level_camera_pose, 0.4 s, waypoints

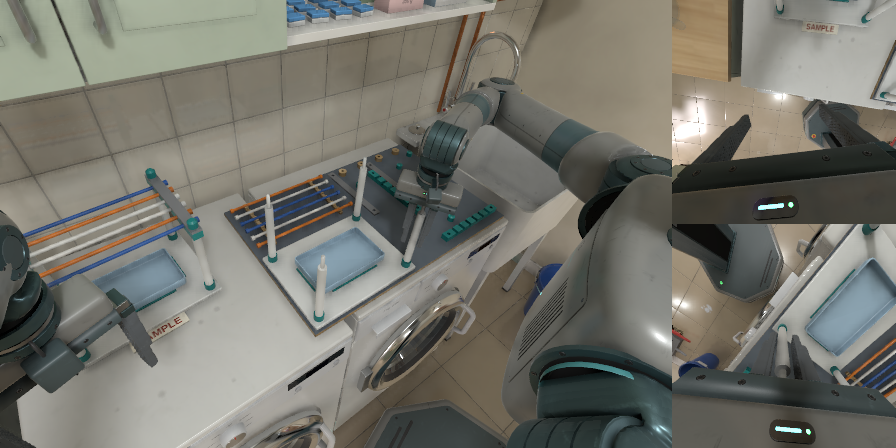R 225 614 592, -2 100 -1, -93 -1 37, 27. L -253 472 162, 0 100 0, 58 0 82, 128. Base. Camera 736, 5 70 71, 100 -7 0
R556653398498600499407499537027 L437618291500600500558500582128 B500500500

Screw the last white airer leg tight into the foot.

R556653398498600499424498435027
